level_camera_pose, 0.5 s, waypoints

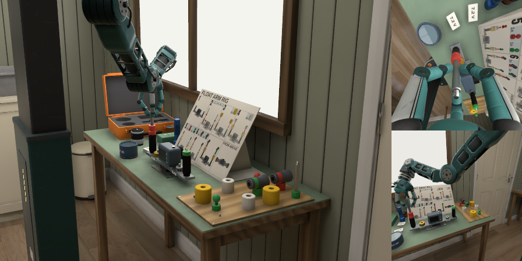R -175 444 1851, 1 100 0, 93 -1 -36, 15, tips 0 -18 151, 12 7 152, -13 7 152. Base. Camera 635, 0 27 96, 100 0 0
R456611713501600500593499464015t500500500i500500500m500500500 B500500500

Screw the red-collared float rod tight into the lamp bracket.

R456611713501600500600499493000t500505501i495497499m505497499
